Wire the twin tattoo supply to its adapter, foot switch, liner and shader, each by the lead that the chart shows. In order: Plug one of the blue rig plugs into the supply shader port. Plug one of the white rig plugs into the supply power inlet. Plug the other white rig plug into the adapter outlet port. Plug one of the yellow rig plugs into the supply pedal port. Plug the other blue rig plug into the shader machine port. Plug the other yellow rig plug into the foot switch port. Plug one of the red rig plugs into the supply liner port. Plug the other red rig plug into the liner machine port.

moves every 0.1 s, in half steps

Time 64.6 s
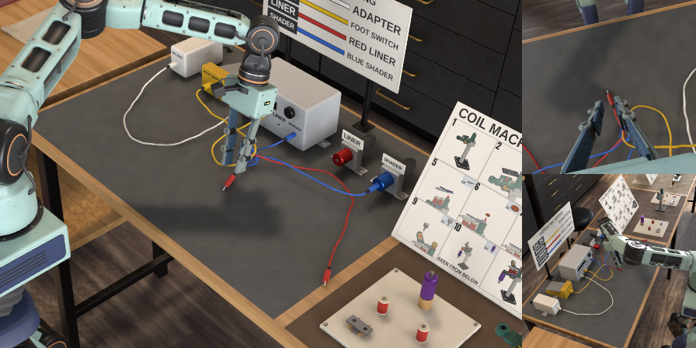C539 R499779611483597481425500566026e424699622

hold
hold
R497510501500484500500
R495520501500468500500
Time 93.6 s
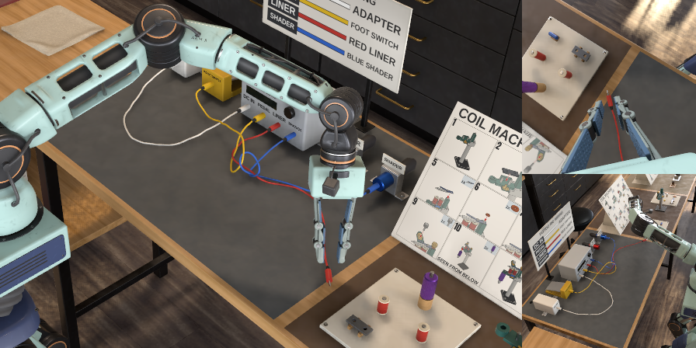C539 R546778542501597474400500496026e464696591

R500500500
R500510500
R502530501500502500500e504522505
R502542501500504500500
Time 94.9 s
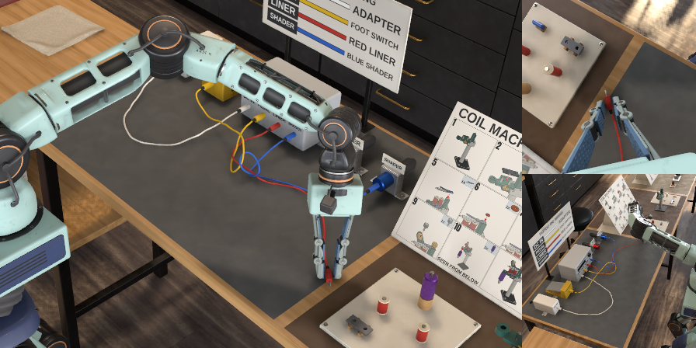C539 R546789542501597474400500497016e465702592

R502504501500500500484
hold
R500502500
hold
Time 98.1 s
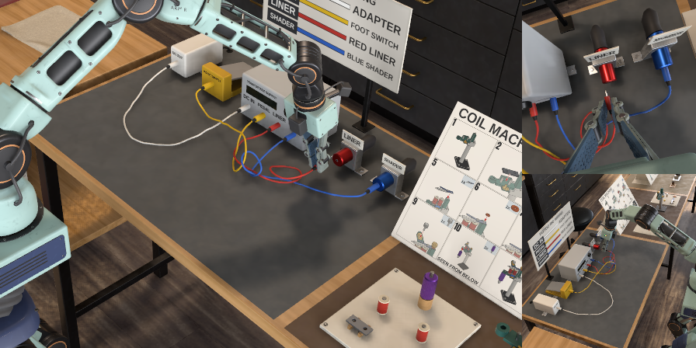C539 R545782615519596518569500428011e452677591

hold
R503500499
R514498497
R523500493
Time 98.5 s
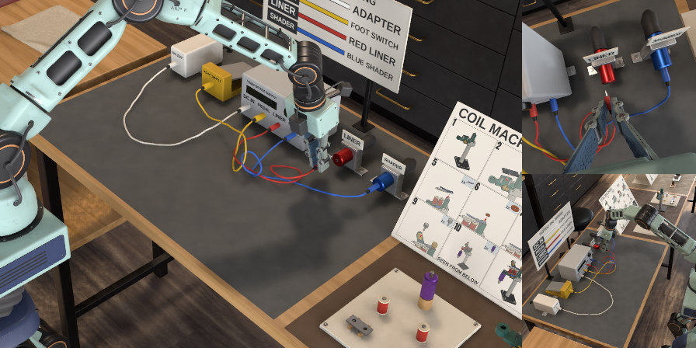C539 R546781615520596518569500428011e453677591

R522502495
R515502502
R509498508
R508498507e504512509
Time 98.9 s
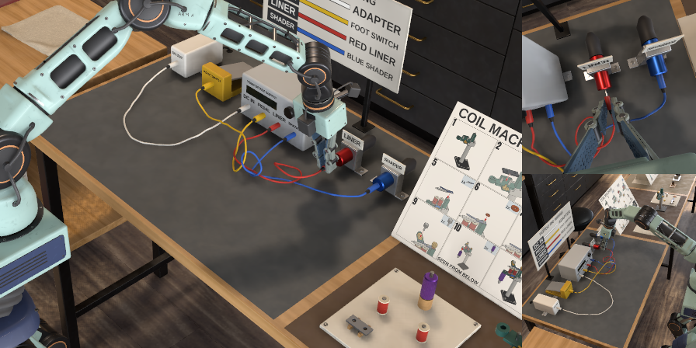C539 R549781615519596518569500428011e455680591

R508500507
R508500507
hold
hold
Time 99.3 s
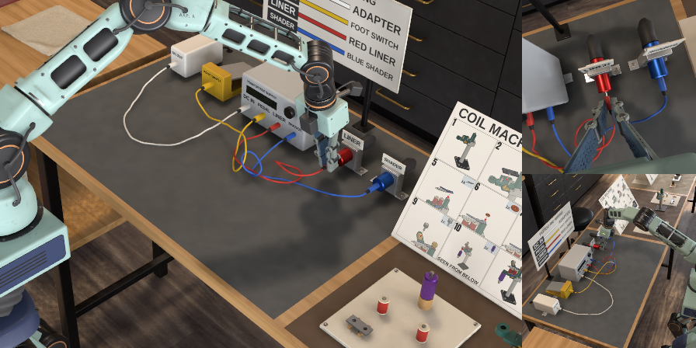C539 R550781616519597518569500428011e456682592

hold
R508500507
R512498512
R515498514
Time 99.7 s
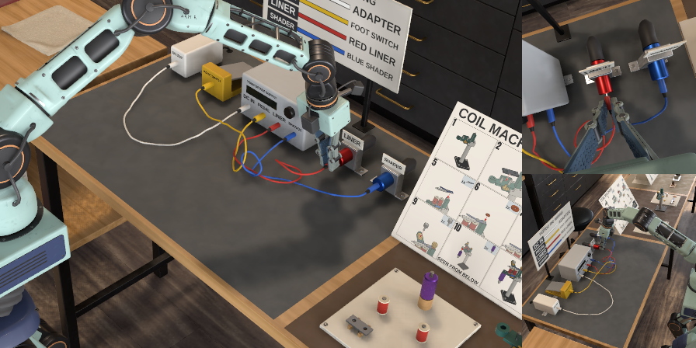C539 R551781617518597518569500428011e456683592

R515498514
R518498516
R519498519
R515498514
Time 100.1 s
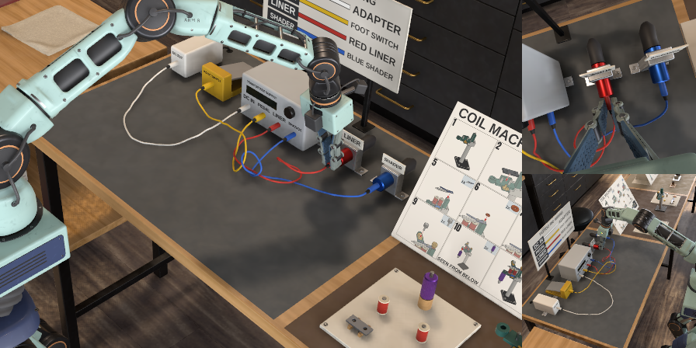C539 R552781618517597517569500428011e458686592

hold
R509500508
R502500504
R500500500
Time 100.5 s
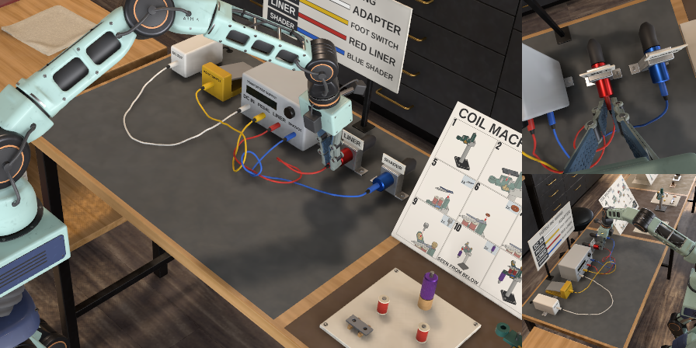C539 R552781618519597518569500428011e457684592

R497500498
hold
hold
R498498499500500500515
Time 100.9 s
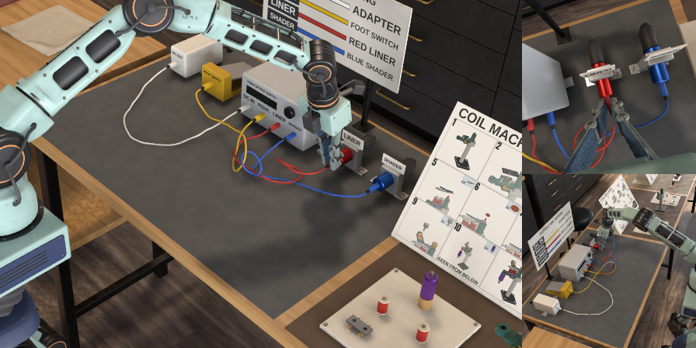C539 R552782618520596518569500428011e457683592

hold
hold
hold
R498496496
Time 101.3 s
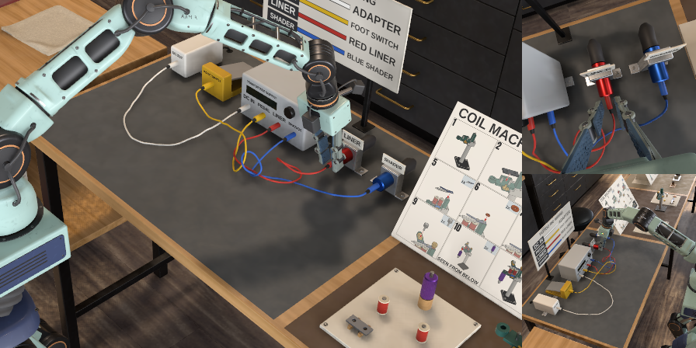C539 R552781617520596518569500428026e456683592

R490474489
R479446480
R465426469
R457420460499500502540
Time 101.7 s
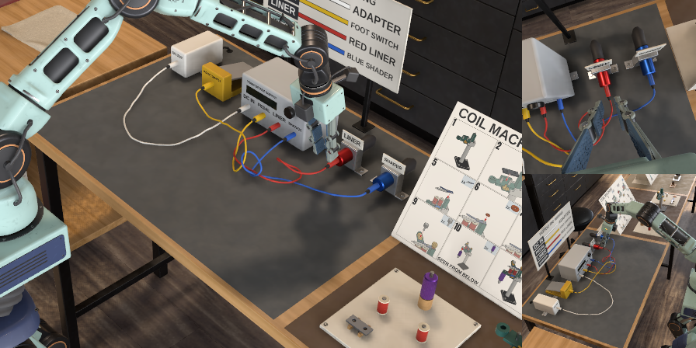C539 R546769612520596519569499428026e451674589

R449424453499500502540
R445430448499500502540e445432476
R442432446499500502533e443438475
R445436448
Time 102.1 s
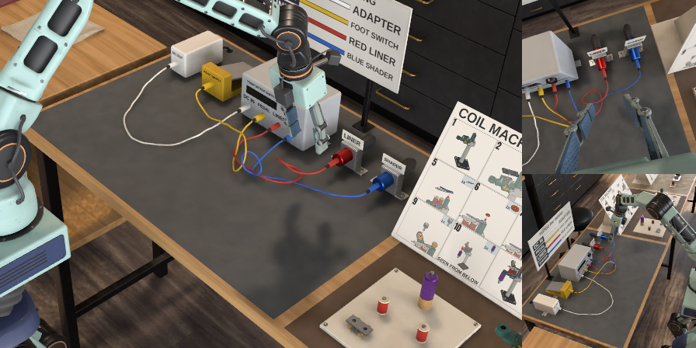C539 R535754601520596519569499428070e439658583

R453446455
R464458467
R479478480
R494494494
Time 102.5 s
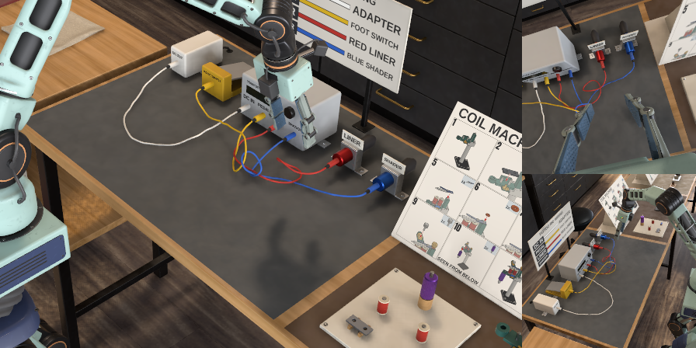C539 R528746595520596518569499428070e431650577

hold
hold
hold
hold
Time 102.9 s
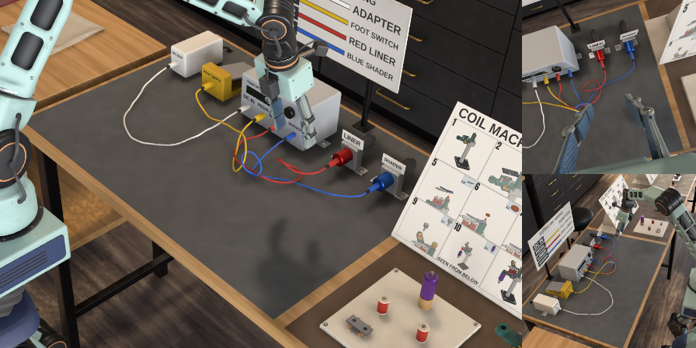C539 R528746595520596518569500428070e431651578

hold
hold
hold
hold
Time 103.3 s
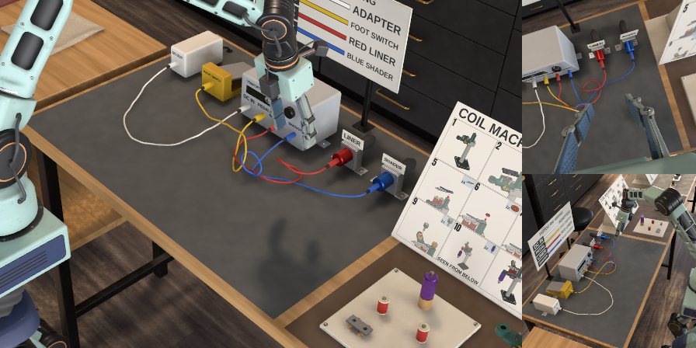C539 R528746595519596518569500428070e431651578

done
